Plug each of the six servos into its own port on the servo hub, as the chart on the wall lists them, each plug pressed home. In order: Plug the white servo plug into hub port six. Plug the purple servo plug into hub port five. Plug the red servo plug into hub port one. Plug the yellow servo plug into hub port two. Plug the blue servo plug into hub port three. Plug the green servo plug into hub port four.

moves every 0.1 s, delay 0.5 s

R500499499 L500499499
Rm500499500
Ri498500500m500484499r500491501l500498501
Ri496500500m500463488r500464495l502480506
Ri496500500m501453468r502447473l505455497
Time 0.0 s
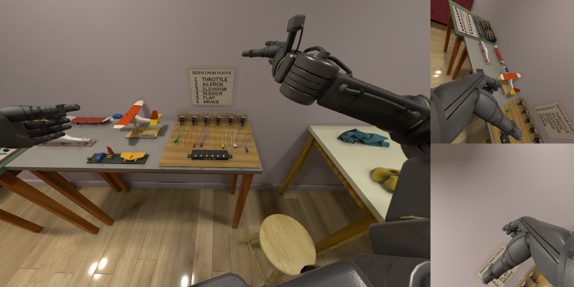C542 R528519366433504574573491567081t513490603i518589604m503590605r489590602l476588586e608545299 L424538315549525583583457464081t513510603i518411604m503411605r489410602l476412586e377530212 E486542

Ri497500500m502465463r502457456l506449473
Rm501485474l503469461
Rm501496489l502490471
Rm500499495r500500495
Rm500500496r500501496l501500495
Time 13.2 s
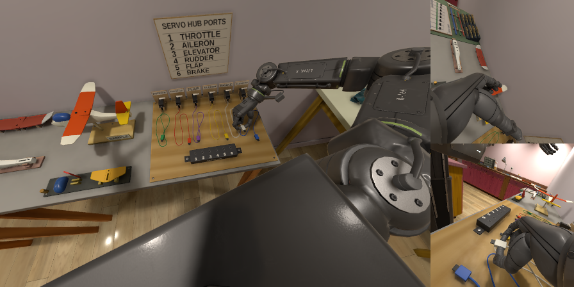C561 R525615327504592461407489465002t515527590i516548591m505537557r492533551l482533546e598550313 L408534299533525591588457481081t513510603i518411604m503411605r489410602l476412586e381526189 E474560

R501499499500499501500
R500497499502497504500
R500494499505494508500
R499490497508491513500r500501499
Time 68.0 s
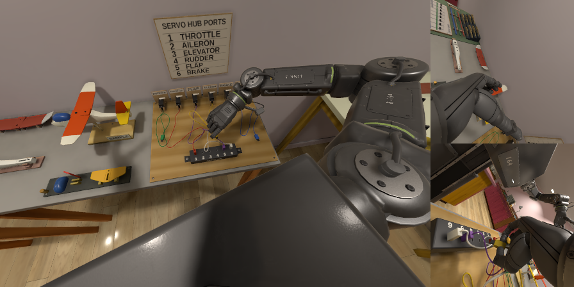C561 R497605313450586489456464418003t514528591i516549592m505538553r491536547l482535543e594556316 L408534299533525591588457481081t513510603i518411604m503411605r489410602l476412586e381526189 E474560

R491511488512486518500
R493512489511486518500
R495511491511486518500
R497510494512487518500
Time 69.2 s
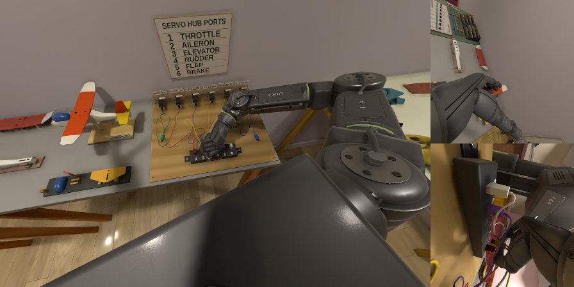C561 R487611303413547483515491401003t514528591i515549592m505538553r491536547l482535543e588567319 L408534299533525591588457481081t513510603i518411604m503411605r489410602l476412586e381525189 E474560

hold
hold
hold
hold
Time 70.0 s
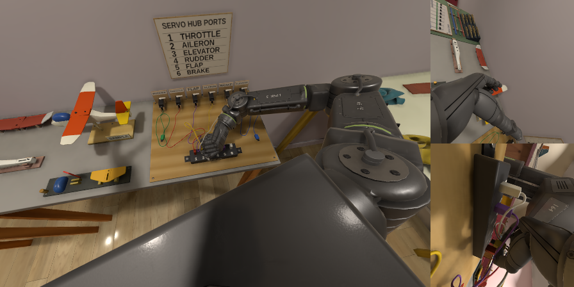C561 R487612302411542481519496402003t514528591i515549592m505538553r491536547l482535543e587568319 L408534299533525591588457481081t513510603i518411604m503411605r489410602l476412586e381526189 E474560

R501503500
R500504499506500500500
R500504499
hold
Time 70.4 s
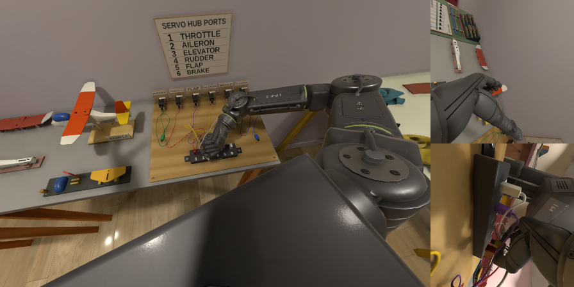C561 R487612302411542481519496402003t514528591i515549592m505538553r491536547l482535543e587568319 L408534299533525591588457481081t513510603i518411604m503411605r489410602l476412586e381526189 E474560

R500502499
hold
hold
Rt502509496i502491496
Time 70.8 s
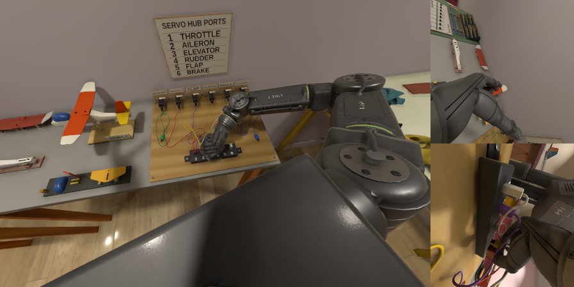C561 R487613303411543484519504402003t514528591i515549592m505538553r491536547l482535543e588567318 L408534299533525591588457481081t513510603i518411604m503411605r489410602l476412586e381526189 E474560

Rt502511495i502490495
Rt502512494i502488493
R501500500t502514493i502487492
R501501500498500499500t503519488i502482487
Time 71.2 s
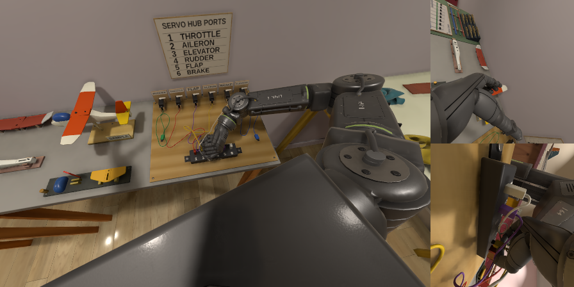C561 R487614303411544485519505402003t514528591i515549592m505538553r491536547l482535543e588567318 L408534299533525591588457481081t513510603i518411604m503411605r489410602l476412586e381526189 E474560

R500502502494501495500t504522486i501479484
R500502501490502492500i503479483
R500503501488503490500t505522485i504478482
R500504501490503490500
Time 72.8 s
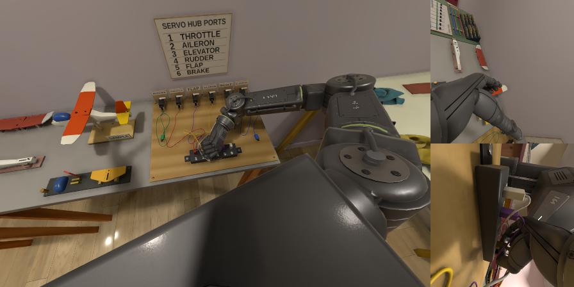C561 R487617304417553481515487402002t510529590i515550593m505538553r491536547l482535543e585569320 L408534299533525591588457481081t513510603i518411604m503411605r489410602l476412586e381526190 E474560

R500501499t508522486i505477483
Rt506515491i503484488m500499502r500500501l500500501
Rt505502498i500498496m500500505r500499503l500499503
Rt504492500i499508498m500499509r500497506l501497505
R500500499t504490501i499510499r500498507l501498505
Rt502489502i499510500
Rt501492501i499504501l500500502
Ri500501500
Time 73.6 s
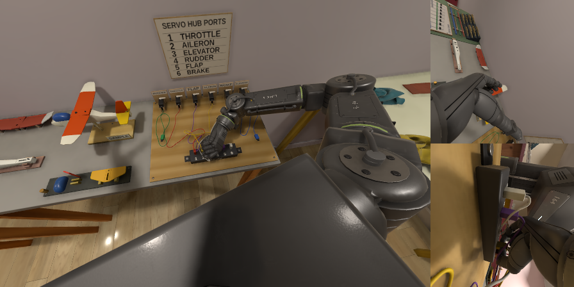C561 R487617303417553481515487402002t510529590i515550593m505538553r491536547l482535543e585569320 L408534299533525591588457481081t513510603i518411604m503411605r489410602l476412586e381525190 E474560

R501499500499500499500i500499500r500500501l500500501
R503497500498503496500t499502499i500498499
R507493501495506493500t499507498i500495498m500500498r500500499l500501499
R513488502493509489500t500510497i501493497m500500497r500500497l501500498
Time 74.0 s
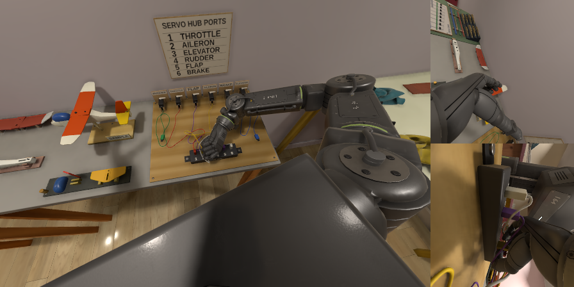C561 R487617303417553481515487402014t514521591i514559591m505537562r492534554l482533549e585569320 L408534299533525591588457481081t513510603i518411604m503411605r489410602l476412586e381525189 E474560

R518485504491511485500t500500501i500502501m500500501r500500501l500500501
R522482506490512483500t500497501r500500501l500500501
R524481507490513483500
R525480509490513483500
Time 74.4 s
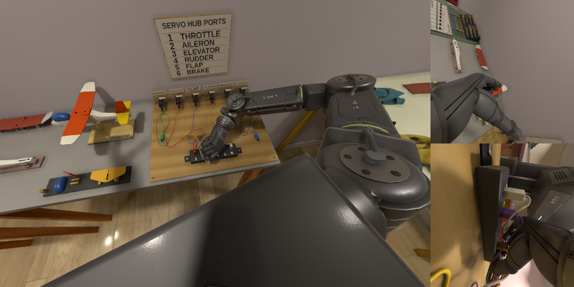C561 R487617303418554481514486402018t515517591i514559591m505537562r492534555l482533550e586568320 L408534299533525591588457481081t513510603i518411604m503411605r489410602l476412586e381525189 E474560

R526481509489514483500
R527482510489514482500
R527484511489514482500
R527485511490513482500
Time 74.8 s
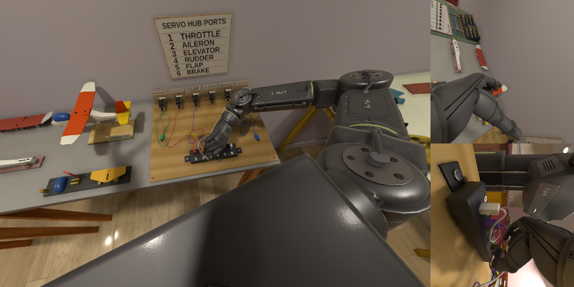C561 R492613305425564485500477403013t514522590i514558591m505536562r492534555l482533550e591564317 L408534299533525591588457481081t513510603i518411604m503411605r489410602l476412586e381526189 E474560

R528487512490513483500
R528488512490513483500
R529490513489513483500
R529493513489513482500
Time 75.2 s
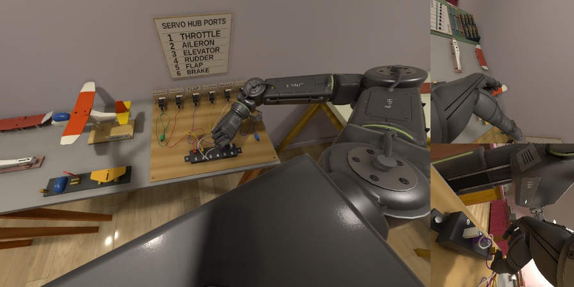C561 R501607308436576487479468408015t514520590i514559591m505537563r492534555l482533550e598558313 L408534299533525591588457481081t513510603i518411604m503411605r489410602l476412586e381526189 E474560

R530495513489513482500
R530498513490513482500
R530500513490513482500t500502500i500498500
R530504513490513482500t500503499i500497499m500500499
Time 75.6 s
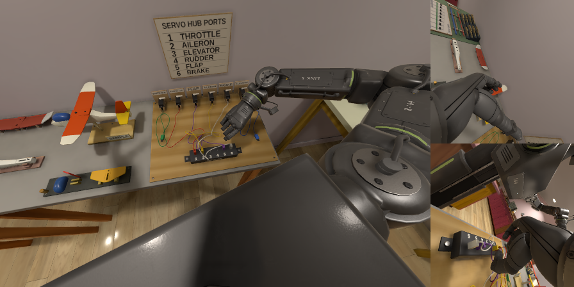C561 R511603312451586487459464416015t514520590i514559591m505537563r492534555l482533550e603555307 L408534299533525591588457481081t513510603i518411604m503411605r489410602l476412586e381526189 E474560

R529507513490514482500t500501500i500498500m499500500
R528512512490514482500t500503499i500497499m500500499
R526516511490513482500t500500501i500500501m500500501
R523521510490513483500
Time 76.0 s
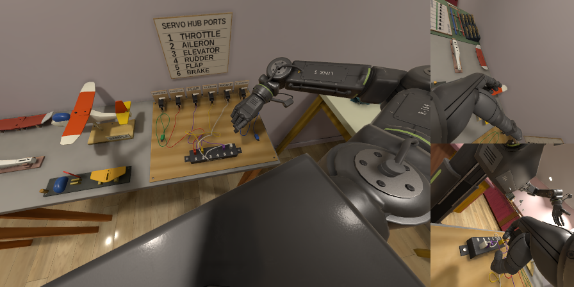C561 R521601317466592482440464428015t514520590i514559591m505537563r492534555l482533550e607553303 L408534299533525591588457481081t513510603i518411604m503411605r489410602l476412586e381526189 E474560

R520524509490513482500
R516528507490513482500t500499500i500501500
R513529505490513482500
R509528503490514482500m500500499
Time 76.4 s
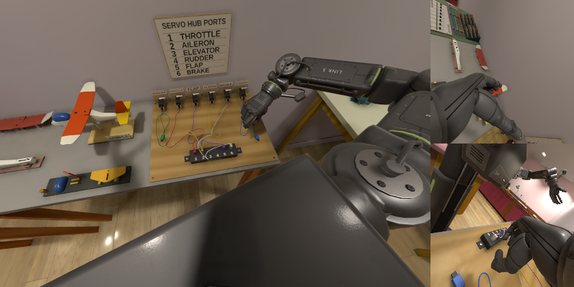C561 R531603321482595475423470443012t514522590i514557591m505537562r492534555l482533550e609553300 L408534299533525591588457481081t513510603i518411604m503411605r489410602l476412586e381525189 E474560

R505524502490513483500e493501511
R502518501492511485500
R501513500494508489500
R500507499497505493500
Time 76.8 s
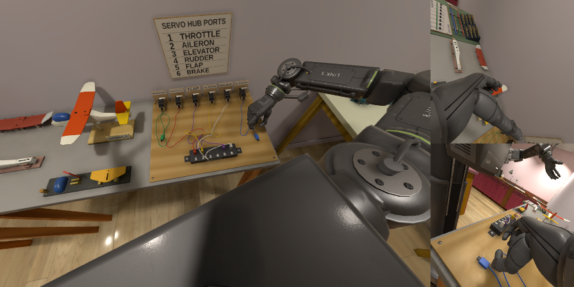C561 R538611324496594465411481458012t514522591i514557592m505537563r492534555l482533550e608554301 L408534299533525591588457481081t513510603i518411604m503411605r489410602l476412586e381525189 E474560

hold
hold
hold
hold
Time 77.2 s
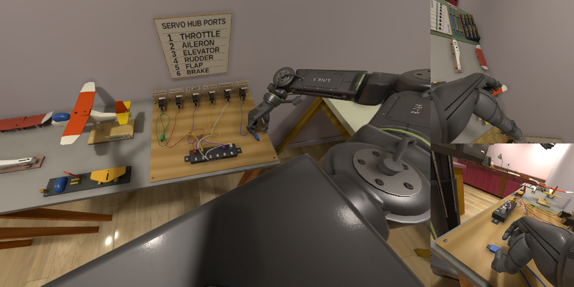C561 R541619325508589454404495473013t514522590i514558592m505537562r492534555l482533550e606555304 L408534299532525591588457481081t513510603i518411604m503411605r489410602l476412586e381525189 E474560

R500502497500501500500
R500504495
R500508494
R500509495500501500500
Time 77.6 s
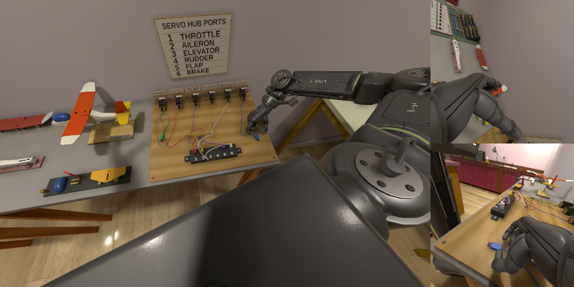C561 R541621325512587451403500477013t514522590i514558592m505537562r492534555l482533550e605555305 L408534299533525591588457481081t513510603i518411604m503411605r489410602l476412586e381526189 E474560

R499509496
R499506498t500503500i500497500
R500504499t500505500i500495500
R500502499i500495500
Ri501495500
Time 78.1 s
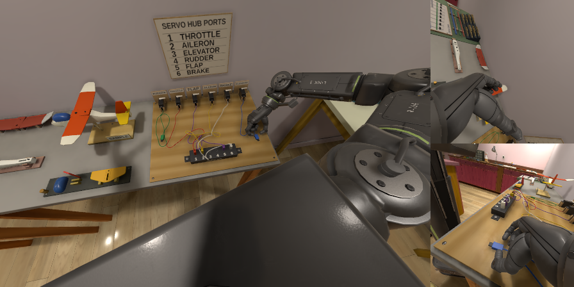C561 R541622324511587451402500478013t514522590i514558592m505537562r492534555l482533550e605555305 L408534299533525591588457481081t513510603i518411604m503411605r489410602l476412586e381526189 E474560

R500502499i501495500
Ri501495500
Rt499502500i500495500
Rt500501499i500498499
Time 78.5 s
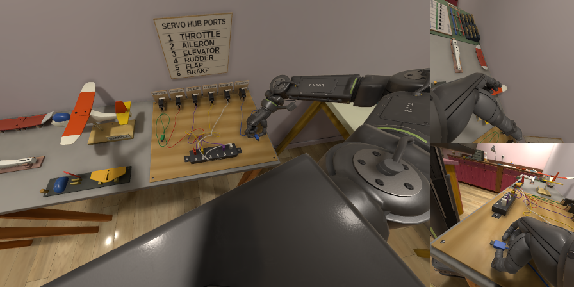C561 R540625323511586451402500479010t515524590i514555592m505536562r492534555l482533550e605555305 L408534299533525591588457481081t513510603i518411604m503411605r489410602l476412586e381526189 E474560

R501501499t500508497i501492496m500500498r500500498l501500499
R501498499t501514493i502487492m500500497l501500498
R501492499500500501500t501515493i503486492r500500497
R501485499502497504500m500500497l501500498
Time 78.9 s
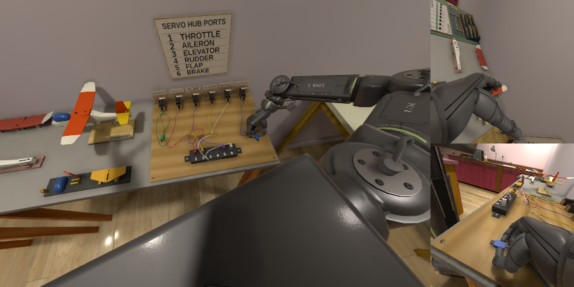C561 R540625323511587451402500479004t515526590i516549592m505536562r492534555l482533550e605556305 L408534299533525591588457481081t513510603i518411604m503411605r489410602l476412586e381526189 E474560

R500478499505494508500t501511495i501489494r500500498l500500498
R500474498508491513500t501507497i501493496m500500497r500500498l500500498
R500473498509489515500r500500498l500500498
R501480498507491511500m500500497r500500498
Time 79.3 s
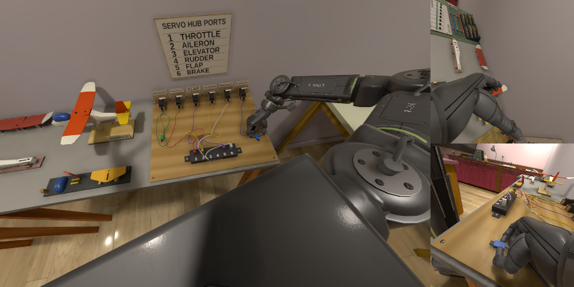C561 R541625323511587451402500479003t515527590i517548591m505537560r492534554l482533548e605556305 L408534299533525591588457481081t513510603i518411604m503411605r489410602l476412586e381526189 E474560

Rr500500498l500501498
R500496500501498502500
Rm500501498r500501498
hold
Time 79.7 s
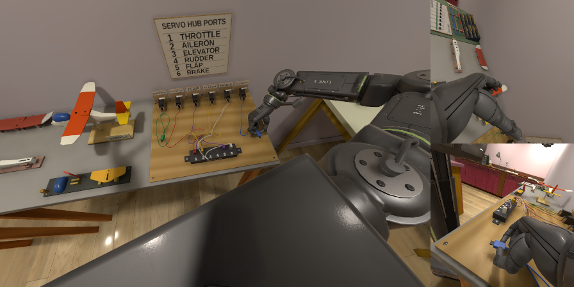C561 R540618323505590457404492472003t514527590i515548592m505537557r492534551l482533546e607554303 L408534299533525591588457481081t513510603i518411604m503411605r489410602l476412586e381526189 E474560

hold
R500495498502497504500
R499491498505494508500
R494485496508491512500
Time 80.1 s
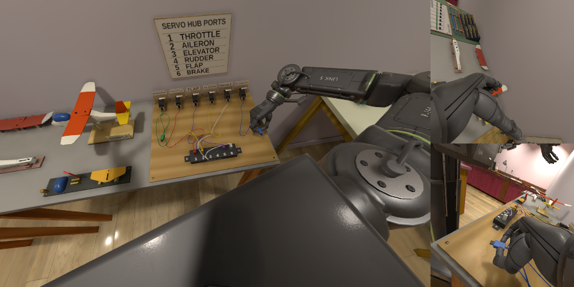C561 R540615323501592461407487466003t515527590i515548592m505537554r492534549l482534544e608553301 L408534299533525591588457481081t513510603i518411604m503411605r489410602l476412586e381526189 E474560

R489482494509489515500
R483481492510487516500
R479482490510487517500
R476485489511487517500t501508497i502492496r500501499l500501499
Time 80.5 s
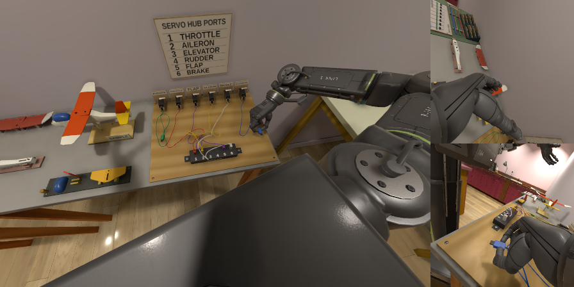C561 R540614323500592462408485464004t515527590i515548592m505538553r492534548l482534544e608553301 L408534299533525591588457481081t513510603i518411604m503411605r489410602l476412586e381526189 E474560

R474488488511487518500
R474491488511486517500t501509496i502491495
R473493488511486517500t501511495i501490494r499501500
R472494488510486517500t501512494i501488493
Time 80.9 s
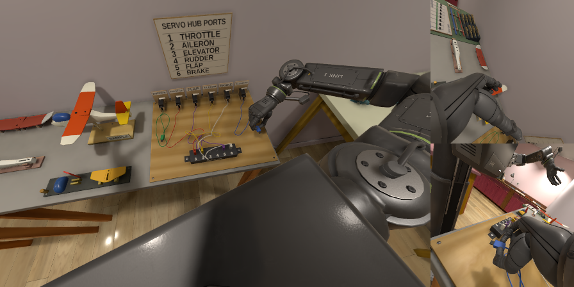C561 R536609322489595471416475451004t515527590i515548592m505538553r492534548l482534544e609553299 L408534299533525591588457481081t513510603i518411604m503411605r489410602l476412586e381526189 E474560

R472495488510487518500t501514493i500487492
R472497487510487518500t502515492i502486490
R473499487511487518500
R473500487511487517500
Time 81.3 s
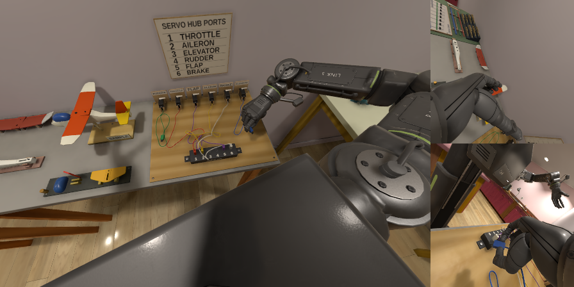C561 R527605319474594480431467436003t515527590i518548592m505538553r492535547l482535543e609553300 L408534299532525591588457481081t513510603i518411604m503411605r489410602l476412586e381526189 E474560

R473501487511486517500
R473502487511487517500e486502516
R473504487511486518500t501511494i502489493e485504516
R473506487511487518500t501507497i501493496r500501499
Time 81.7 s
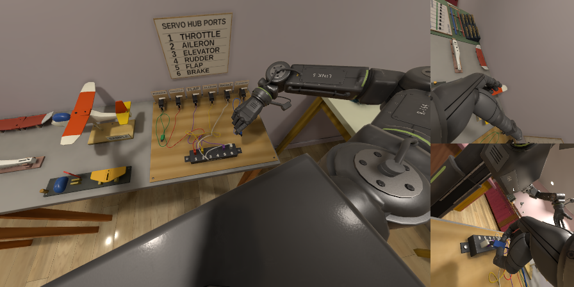C561 R518603315459590485448464422003t514527590i516548592m505538553r491536547l482535543e606554304 L408534299532525591588457481081t513510603i518411604m503411605r489410602l476412586e381526189 E474560

R474508487511487518500
R476510487511487517500
R478511488511487517500i501493496
R482513489511486517500
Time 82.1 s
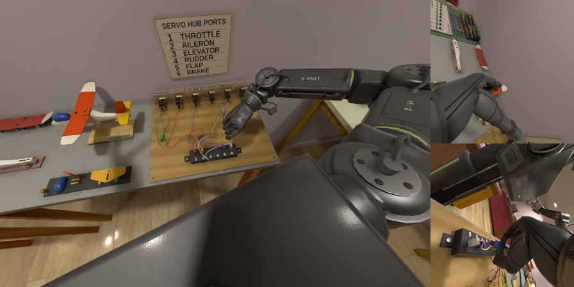C561 R508604311444582488468466412003t514527590i516548592m505538553r491536547l482535543e602555308 L408534299532525591588457481081t513510603i518411604m503411605r489410602l476412586e381526189 E474560

R486513490511486517500
R491513492511487517500
R494512494511487517500
R497509496509489514500
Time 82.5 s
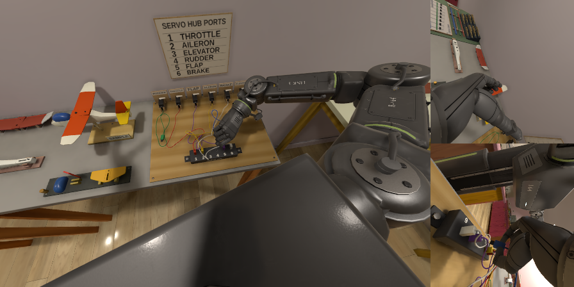C561 R499606307431571488488473404003t515527591i515548592m505538553r491537547l482535543e597557313 L408534299532525591588457481081t513510603i518411604m503411605r489410602l476412586e381525189 E474560

R499506497507491511500
R500503498504495507500
hold
hold
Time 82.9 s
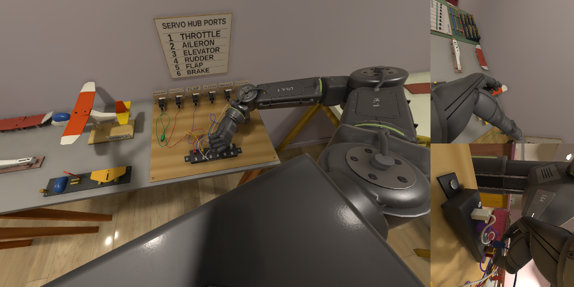C561 R494610304420558485508484402003t515527591i515548592m505538553r491537547l482535543e593561316 L408534299532525591588457481081t513510603i518411604m503411605r489410602l476412586e381525189 E474560

hold
R501500499
hold
hold
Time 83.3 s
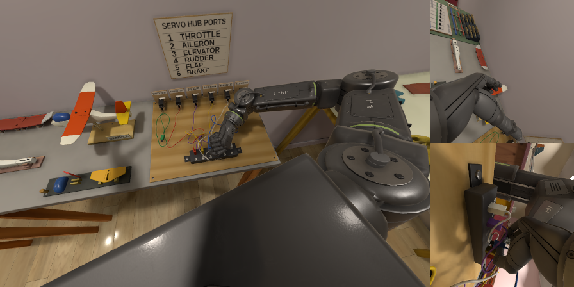C561 R493612304415549481518493402003t515527591i515548592m505538553r491537547l482535543e591564317 L408534299533525591588457481081t513510603i518411604m503411605r489410602l476412586e381526189 E474560

hold
hold
hold
hold
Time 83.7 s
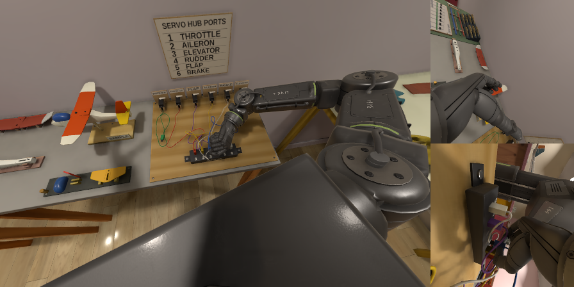C561 R493612304415549481519493402003t515527591i515548592m505538553r491537547l482535543e591564317 L408534299533525591588457481081t513510603i518411604m503411605r489410602l476412586e381526189 E474560

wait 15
R500497498501500500500
R500494496501500499500
R501492494
R501493492501500499500
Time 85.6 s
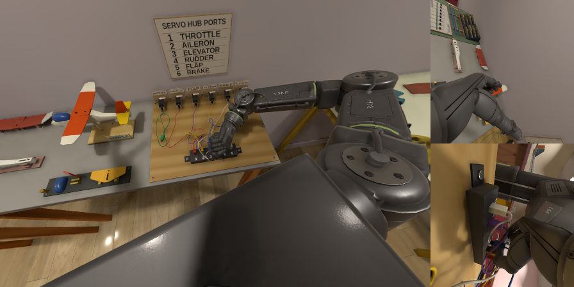C561 R493612303415549481519493402003t515527591i515548592m505538553r491537547l482535543e591564317 L408534299533525591588457481081t513510603i518411604m503411605r489410602l476412586e381526189 E474560

R502497491501500499500
R502501491502499499500
R502506494502499498500
R501508496
R500507498
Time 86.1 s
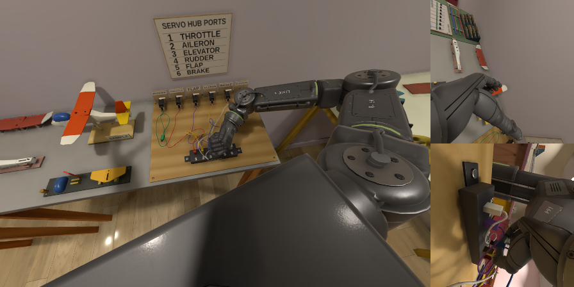C561 R494611302415550481519494402003t515527591i515548592m505538553r491537547l482535543e592564317 L408534299533525591588457481081t513510603i518411604m503411605r489410602l476412586e381526189 E474560

R500505499501500499500
R501503499
hold
hold
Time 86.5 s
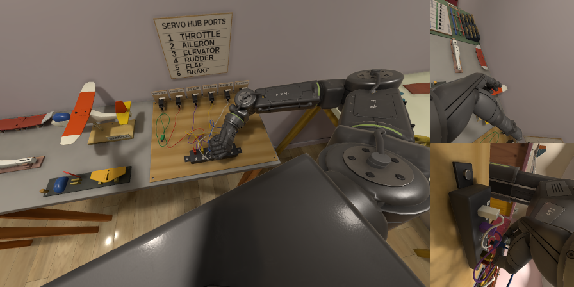C561 R494611300416551481519496402003t515527591i515548592m505538553r491537547l482535543e592563316 L408534299533525591588457481081t513510603i518411604m503411605r489410602l476412586e381526189 E474560

hold
hold
hold
R499499503
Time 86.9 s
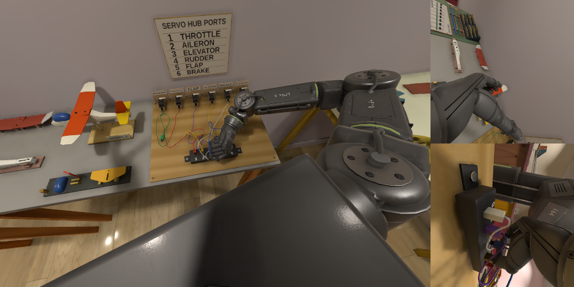C561 R494613300417553482519496402003t515527591i515548592m505538553r491537547l482535543e592564316 L408534299533525591588457481081t513510603i518411604m503411605r489410602l476412586e381526189 E474560

R498499507
R497499510
R497500512
R497500513
R497500513
R497500511
R498500507
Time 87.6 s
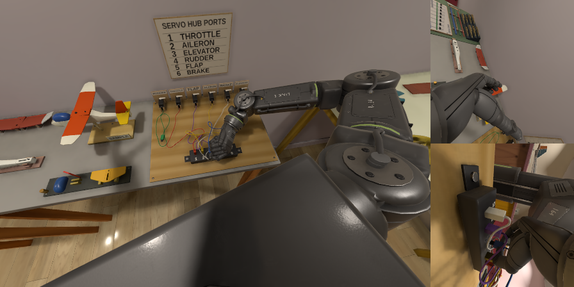C561 R494613301417553482519496402003t515527591i515548592m505538553r491537547l482535543e591564317 L408534299533525591588457481081t513510603i518411604m503411605r489410602l476412586e381526189 E474560

R500499502499500501500
R501499498
R502498495
R502498493
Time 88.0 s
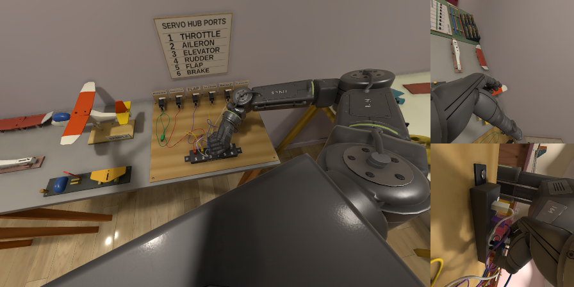C561 R493613305417553482519496402003t515527591i515548592m505538553r491537547l482535543e590564318 L408534299533525591588457481081t513510603i518411604m503411605r489410602l476412586e381526189 E474560

R503498492e503495499
R503498491
R503498493
R502499495
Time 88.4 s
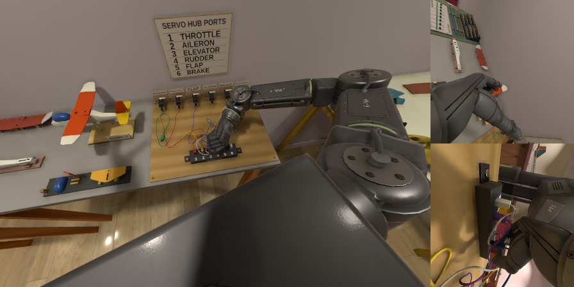C561 R492613307417552481519495402003t515527591i515548592m505538553r491537547l482535543e589564318 L408534299533525591588457481081t513510603i518411604m503411605r489410602l476412586e381526189 E474560

R501499497t499507497
hold
hold
hold
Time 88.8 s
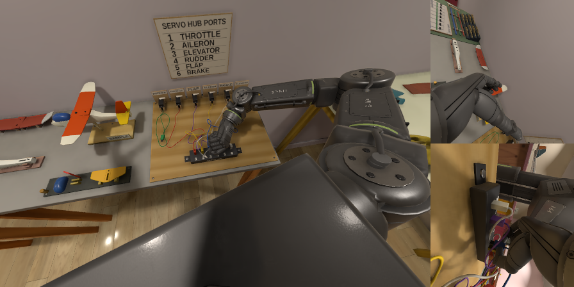C561 R493613305416552481519495402003t515527591i515548592m505538553r491537547l482535543e590563318 L408534299533525591588457481081t513510603i518411604m503411605r489410602l476412586e381526189 E474560

hold
hold
hold
hold
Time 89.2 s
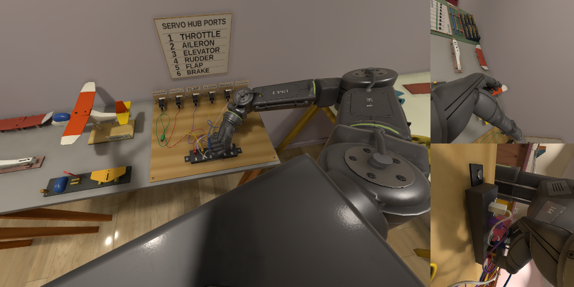C561 R493612304417552481519495402003t514527590i515548592m505538553r491537547l482535543e590563318 L408534299533525591588457481081t513510603i518411604m503411605r489410602l476412586e381526189 E474560

R501500497498501499500
R502500496495501499500
R502501496
R501502497
R500502500
R499502503
R498501507
